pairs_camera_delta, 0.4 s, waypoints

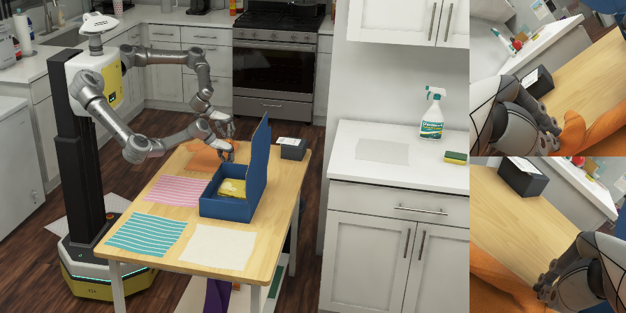R -38 38 2609, 9 90 44, 99 -5 -10, 0, tips 19 51 132, 27 55 136, 5 46 130, -11 51 131. L -33 -100 2776, 26 89 37, -93 14 34, 0, tips 17 -42 134, 26 -54 136, 6 -53 135, -11 -51 132. Base. Camera 1245, 0 -89 -45

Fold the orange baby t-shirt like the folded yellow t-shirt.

R: position x=-7 y=-7 z=-5 rotation rx=-0.5 ry=+8.2 rz=-1.0 grip=+1 thumb thumb_x=+3 thumb_y=+29 thumb_z=-17 index index_x=-8 index_y=-23 index_z=-12 middle middle_x=+1 middle_y=-2 middle_z=-1 ring ring_x=+0 ring_y=+1 ring_z=+0 | L: position x=+0 y=+0 z=+0 thumb thumb_x=+5 thumb_y=-38 thumb_z=-20 index index_x=-8 index_y=+23 index_z=-12 middle middle_x=-1 middle_y=+11 middle_z=-6 ring ring_x=+0 ring_y=+0 ring_z=+0 | base forward=+0 left=+0 turn_left=+0.0
